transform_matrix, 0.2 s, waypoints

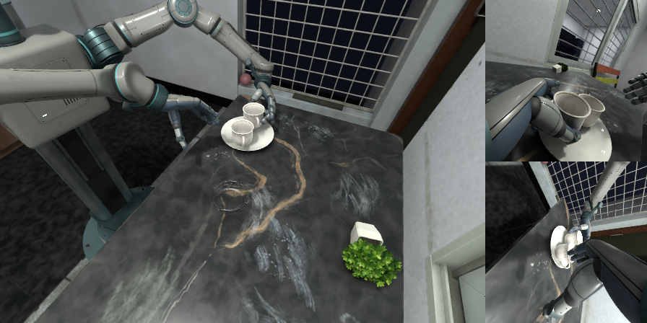R 491 172 115, 55 0 -84, -3 100 -2, 93, tips 18 -12 122, 21 107 118, 4 105 123, -13 105 119, -28 102 98. L 537 396 63, -8 -87 -49, -97 18 -17, 82, tips 12 -10 126, 24 -127 106, 3 -87 123, -14 -83 119, -17 -29 64. Camera 875 -177 546, -37 56 -74, 83 56 1
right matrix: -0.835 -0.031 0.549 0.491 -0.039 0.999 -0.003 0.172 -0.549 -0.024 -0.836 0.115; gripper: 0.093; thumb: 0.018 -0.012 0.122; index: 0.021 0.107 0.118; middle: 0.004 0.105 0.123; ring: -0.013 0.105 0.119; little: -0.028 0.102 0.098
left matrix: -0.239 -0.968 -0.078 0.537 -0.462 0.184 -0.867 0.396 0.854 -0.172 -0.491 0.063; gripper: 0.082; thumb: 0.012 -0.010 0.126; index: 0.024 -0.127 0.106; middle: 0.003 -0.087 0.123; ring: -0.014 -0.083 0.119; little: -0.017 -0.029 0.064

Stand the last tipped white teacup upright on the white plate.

right index: 0.021 0.106 0.118; middle: 0.003 0.105 0.123
left matrix: -0.241 -0.967 -0.076 0.538 -0.446 0.180 -0.877 0.394 0.862 -0.177 -0.475 0.045; gripper: 0.067; thumb: 0.010 -0.031 0.124; index: 0.024 -0.128 0.105; middle: 0.005 -0.075 0.121; ring: -0.013 -0.075 0.119; little: -0.017 -0.029 0.065
